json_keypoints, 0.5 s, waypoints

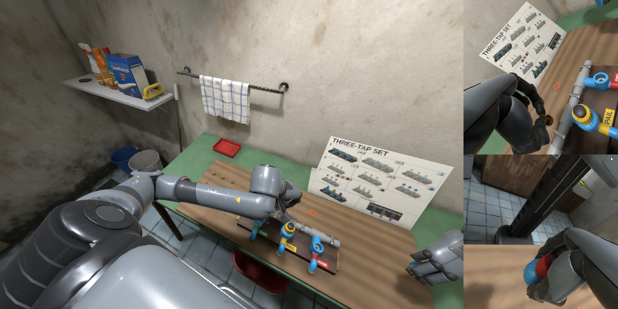R 452 -381 179, 2 1 -100, -77 64 -1, 36, tips 17 20 124, 26 73 125, 6 71 124, -14 43 56. L 447 5 190, 0 0 -100, -82 57 -1, 0, tips 17 -34 108, 24 -52 109, 6 -44 67, -13 -41 60. Base. Camera 122 40 703, 63 35 -69, 48 -88 0
{"right": {"points": [449.1, -382.1, 298.6, 473.3, -399.3, 179.0, 430.6, -363.4, 178.2], "thumb": [16.7, 19.6, 123.7], "index": [25.9, 72.6, 124.6], "middle": [5.6, 71.2, 124.0], "ring": [-13.5, 42.7, 56.3]}, "left": {"points": [446.4, 5.6, 310.0, 438.6, 10.7, 189.9, 455.0, -0.6, 190.0], "thumb": [16.9, -33.5, 107.6], "index": [24.4, -51.8, 108.8], "middle": [5.6, -43.7, 67.2], "ring": [-13.3, -41.3, 60.1]}, "base": [0.0, 0.0, 0.000]}

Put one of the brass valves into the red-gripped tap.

{"right": {"points": [449.1, -382.2, 299.0, 467.5, -394.4, 179.3, 436.3, -368.2, 178.8], "thumb": [19.1, 39.7, 119.6], "index": [24.9, 61.0, 122.6], "middle": [5.6, 63.9, 121.7], "ring": [-13.5, 42.7, 56.2]}, "left": {"points": [435.3, -126.9, 296.6, 428.3, -120.9, 176.5, 443.6, -133.8, 176.7], "thumb": [17.7, -36.9, 105.8], "index": [24.4, -48.4, 107.0], "middle": [5.6, -43.7, 67.6], "ring": [-13.2, -41.3, 60.1]}}
